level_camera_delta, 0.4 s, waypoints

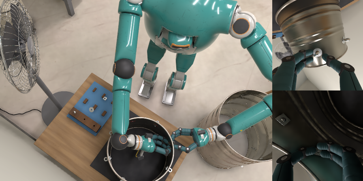R 190 1122 172, 90 43 -2, -31 68 66, 5, tips 0 -12 130, 12 7 128, -12 14 130. L 213 1112 186, -98 1 -22, 20 -37 -91, 22, tips 0 20 146, 12 -20 147, -12 -19 147. Base. Camera 1253, 4 93 36, 100 -4 0

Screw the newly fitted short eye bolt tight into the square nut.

R502502500500501501495t500507496i500500500m500496500 L504500496595500522501t500499500i500499500m500501500 B500500500
